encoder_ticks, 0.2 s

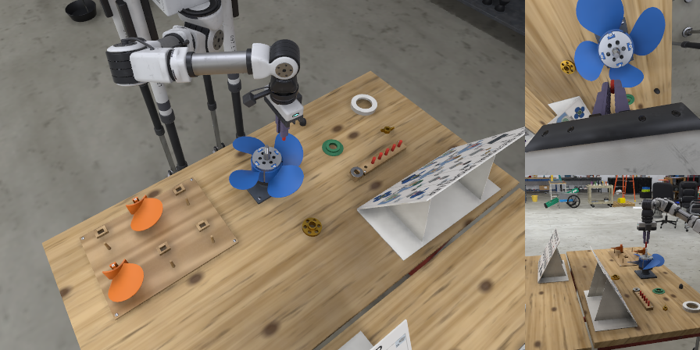R joints 62 111 -76 111 -66 94 148, 672 -11 237, 1 1 -100, -100 9 -1, 9. Torso joints 638. Base. Camera 1177 -411 952, -48 32 -82, 57 82 -1
2750,3309,1184,3309,1301,3120,3732,9,638,0,0,2048

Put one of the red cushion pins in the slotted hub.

2841,3326,1206,3335,1329,3125,3807,0,638,0,0,2048
